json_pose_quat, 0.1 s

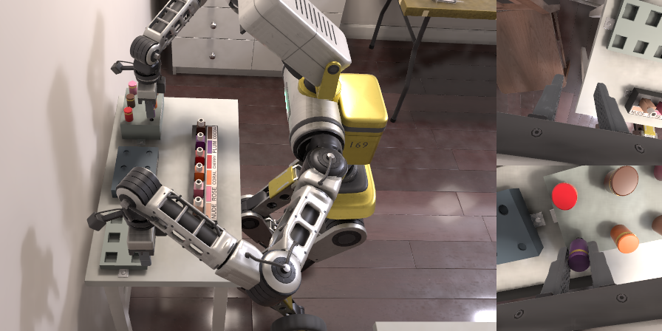R 467 -141 103, 0 0 -100, 0 -100 0, 23. L 421 378 206, 0 0 -100, 0 -100 0, 40. Base. Camera 301 938 1153, -8 -64 -76, -100 3 8
{"right": {"position": [0.467, -0.141, 0.103], "rotation": [0.000, 1.000, 0.000, 0.000], "gripper": 0.023}, "left": {"position": [0.421, 0.378, 0.206], "rotation": [0.001, 1.000, 0.002, 0.000], "gripper": 0.040}, "base": [0.000, 0.000, 0.000]}

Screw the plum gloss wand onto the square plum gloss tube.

{"right": {"position": [0.464, -0.139, 0.146], "rotation": [0.000, 1.000, 0.014, 0.000], "gripper": 0.018}, "left": {"position": [0.421, 0.378, 0.207], "rotation": [0.002, 1.000, 0.003, 0.000]}}
